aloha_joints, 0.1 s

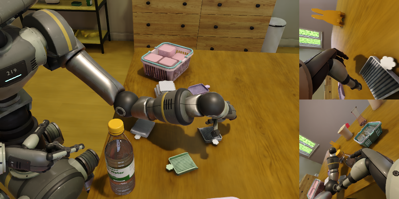R joints 50 35 -11 135 -101 68 -90, 519 -44 240, -22 96 -15, 94 17 -30, 61, tips 13 -11 103, 13 89 104, 5 37 62, -9 34 56, -18 32 50. L joints 70 10 7 67 136 96 -164, 705 442 35, -41 33 -85, -62 -78 0, 55, tips 13 6 104, 13 -85 105, 5 -37 62, -8 -34 56, -18 -33 50. Torso joints 177. Camera 899 -215 626, -49 62 -61, 79 62 0
[1.216, 0.173, 0.129, 1.169, 2.374, 1.682, -2.868, 0.68, 0.013, 0.006, 0.104, 0.013, -0.085, 0.105, 0.005, -0.037, 0.062, -0.008, -0.034, 0.056, -0.018, -0.033, 0.050, 0.865, 0.616, -0.192, 2.349, -1.759, 1.185, -1.578, 0.75, 0.013, -0.011, 0.103, 0.013, 0.089, 0.104, 0.005, 0.037, 0.062, -0.009, 0.034, 0.056, -0.018, 0.032, 0.050, 0.177]

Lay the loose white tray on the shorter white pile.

[1.206, 0.131, 0.109, 1.200, 2.345, 1.719, -2.854, 0.68, 0.013, 0.007, 0.104, 0.013, -0.085, 0.105, 0.005, -0.037, 0.063, -0.008, -0.034, 0.056, -0.017, -0.033, 0.050, 0.866, 0.615, -0.193, 2.349, -1.760, 1.185, -1.577, 0.75, 0.013, -0.010, 0.103, 0.014, 0.089, 0.104, 0.005, 0.036, 0.063, -0.009, 0.034, 0.056, -0.018, 0.032, 0.050, 0.177]
